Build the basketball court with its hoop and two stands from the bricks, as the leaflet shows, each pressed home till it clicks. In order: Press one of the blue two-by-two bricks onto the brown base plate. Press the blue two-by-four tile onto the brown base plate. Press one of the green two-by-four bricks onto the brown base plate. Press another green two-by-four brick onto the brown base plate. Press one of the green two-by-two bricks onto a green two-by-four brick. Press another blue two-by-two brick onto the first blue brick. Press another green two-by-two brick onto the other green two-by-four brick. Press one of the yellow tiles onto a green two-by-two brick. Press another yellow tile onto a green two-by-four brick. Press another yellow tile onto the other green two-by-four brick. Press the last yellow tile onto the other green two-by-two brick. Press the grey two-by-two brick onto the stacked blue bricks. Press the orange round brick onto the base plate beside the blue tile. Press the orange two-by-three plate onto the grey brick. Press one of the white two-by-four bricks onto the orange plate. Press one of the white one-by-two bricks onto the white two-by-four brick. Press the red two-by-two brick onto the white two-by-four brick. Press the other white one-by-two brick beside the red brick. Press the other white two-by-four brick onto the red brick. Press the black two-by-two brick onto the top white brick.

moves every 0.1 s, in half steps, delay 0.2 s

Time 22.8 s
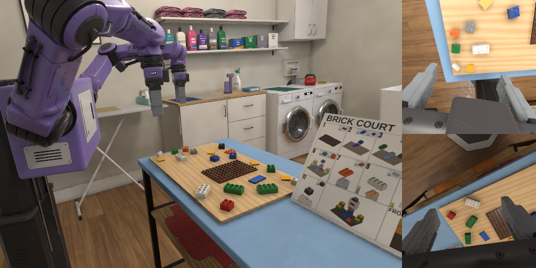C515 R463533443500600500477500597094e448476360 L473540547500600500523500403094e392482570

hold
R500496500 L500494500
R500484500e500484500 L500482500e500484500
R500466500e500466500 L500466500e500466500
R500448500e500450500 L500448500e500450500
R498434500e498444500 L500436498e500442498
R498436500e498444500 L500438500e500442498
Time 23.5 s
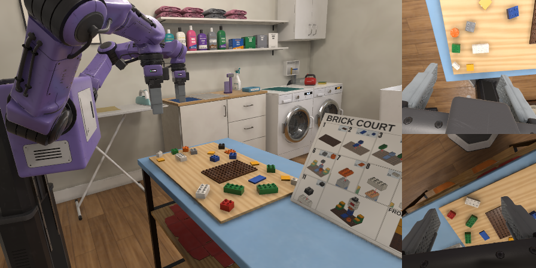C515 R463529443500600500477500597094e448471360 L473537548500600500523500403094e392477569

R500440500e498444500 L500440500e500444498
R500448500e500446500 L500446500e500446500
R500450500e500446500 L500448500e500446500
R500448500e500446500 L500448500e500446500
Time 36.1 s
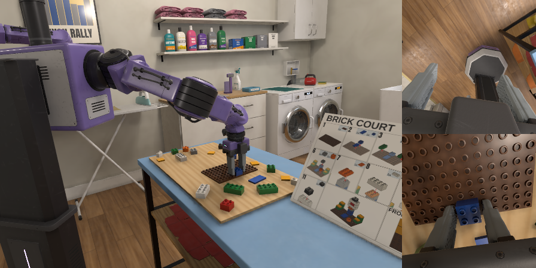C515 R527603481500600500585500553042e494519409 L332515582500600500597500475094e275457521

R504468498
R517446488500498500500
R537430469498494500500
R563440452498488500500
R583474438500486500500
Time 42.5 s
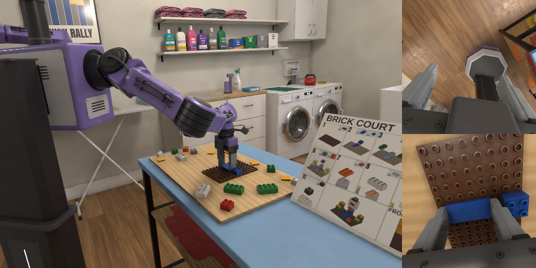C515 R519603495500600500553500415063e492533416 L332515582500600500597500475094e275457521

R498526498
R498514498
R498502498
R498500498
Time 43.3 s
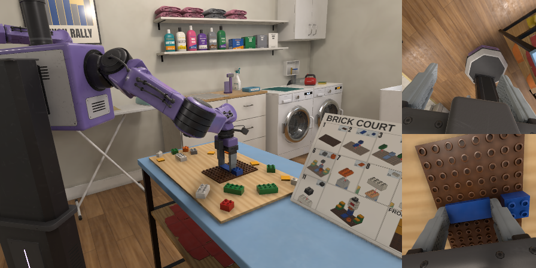C515 R519604495500600500553500415063e492533416 L332516582500600500597500475094e275457521

hold
R502498500500500500510
R500498500500500500507
hold
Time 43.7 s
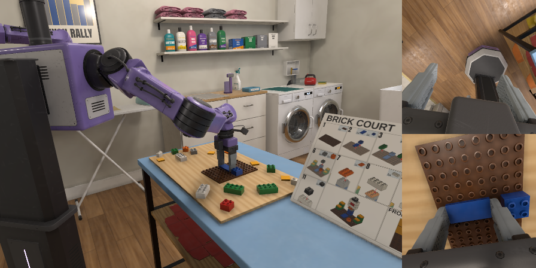C515 R519604495500600500553500415067e492533416 L332515582500600500597500475094e275457521

R500500500
R500496500
R500490500
R500486500
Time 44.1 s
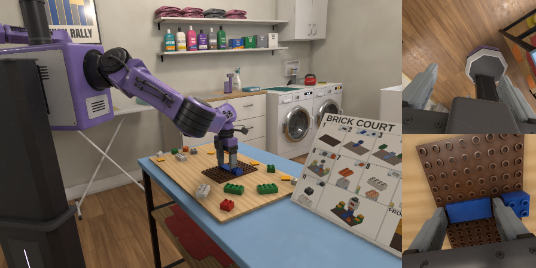C515 R519603495500600500553500415070e492532416 L332515582500600500597500475094e275457521

R500488500
R500494500500500500460
R500500500500500500460
R500508500500500500460
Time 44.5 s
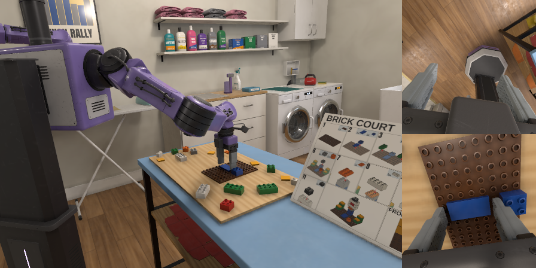C515 R519601495500600500553500415056e493532416 L332515582500600500597500475094e275457521

R500514500500500500484
R500520498e495514505
R500520500
R500526498
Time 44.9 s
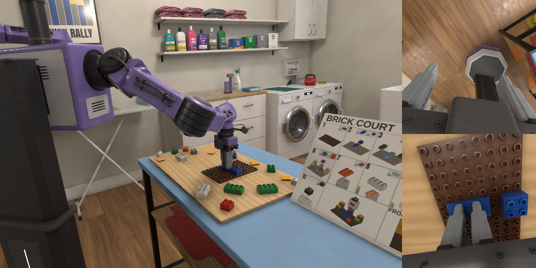C515 R519603495500600500553500415014e493532416 L332515582500600500597500475094e275457521

R500532498
R500524498
R500508498
R500498498
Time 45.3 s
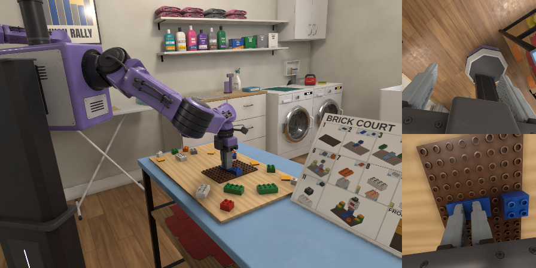C515 R519603495501600501553500415014e492533417 L331515582500600500597500475094e275457521

hold
hold
hold
hold
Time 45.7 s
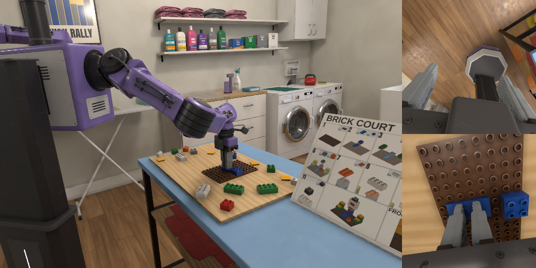C515 R519603495500600500553500415014e492533416 L332516582500600500597500475094e275457521

hold
R501480494
R502460482500504500500
R500444450500524500500
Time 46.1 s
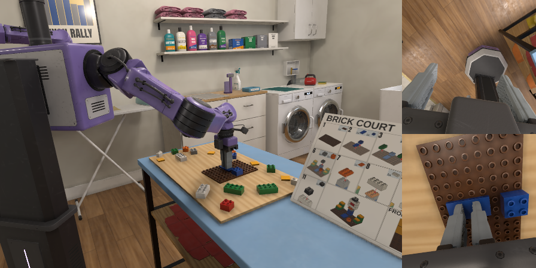C515 R519602494500600500553500415014e492532416 L332515582500600500597500475094e275457521

R502444415500548500500
R503458389498572500500
R503474379498588502532e422500421
R503488379498596502500e428478422
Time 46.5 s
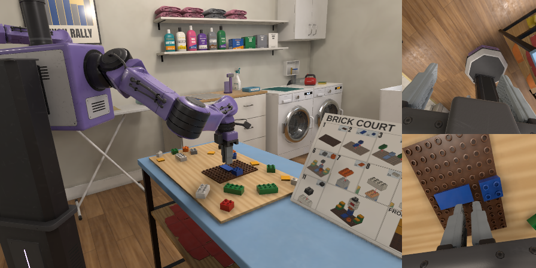C515 R519593483500600501533501406014e485531406 L332516582500600500597500475094e275457521

R503496379498598500500e435458425
R503506377498594500500e437446429
R504514381498584500500e442442438
R503526405500560500500e460446456
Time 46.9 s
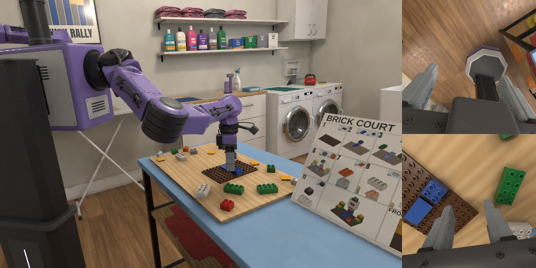C515 R520592462500600500478500403046e473526393 L332516582500600500597500475094e275457521

R502532437500534500500e479464476
R502528468e493482491
Re500492498
hold
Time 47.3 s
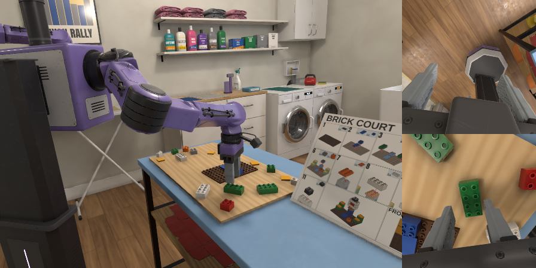C515 R520597449500600501452500412046e468520387 L332515582500600500597500475094e275457521

hold
hold
R500512500e508492501
R500524500e515488504
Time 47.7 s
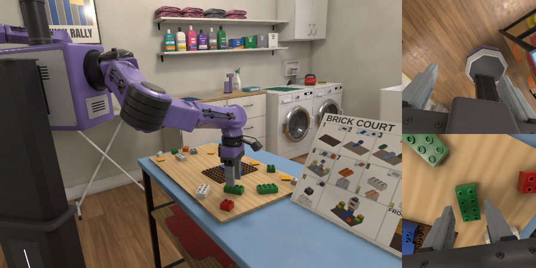C515 R520597449500600500452500412046e468519387 L332515582500600500597500475094e275457521

R500532500e519488506
R500532502e517492506
R500524500e515492506
R500516500e513490505
